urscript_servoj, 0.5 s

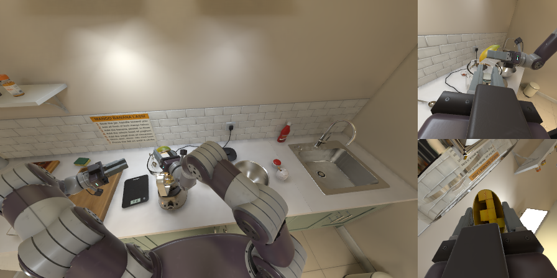R joints -41 34 31 95 6 -70 -154, 524 184 1335, 82 58 -1, -51 72 47, 65. L joints 52 34 30 82 -109 -98 32, 442 336 1364, 53 -85 -6, -85 -53 1, 21. Torso joints 992. Base. Head -6 43. Camera 25 -5 1873, 73 -7 -68, -10 -99 0
servoj([-0.7136, 0.5947, 0.5454, 1.6639, 0.1067, -1.2299, -2.6898]) # right
rq_move(78) # right
servoj([0.9054, 0.5933, 0.5270, 1.4361, -1.8973, -1.7138, 0.5552]) # left
rq_move(198) # left
set_torso([0.992])
set_base([0.000, 0.000, 0.0000])
set_head([-0.1007, 0.7514])

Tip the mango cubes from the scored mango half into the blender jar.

servoj([-0.7017, 0.5723, 0.5292, 1.6530, 0.0842, -1.1831, -2.3816]) # right
rq_move(95) # right
servoj([0.8647, 0.6276, 0.5021, 1.4695, -1.8547, -1.7174, 0.8632]) # left
rq_move(214) # left
set_base([0.000, 0.000, 0.0002])
set_head([-0.1019, 0.7511])
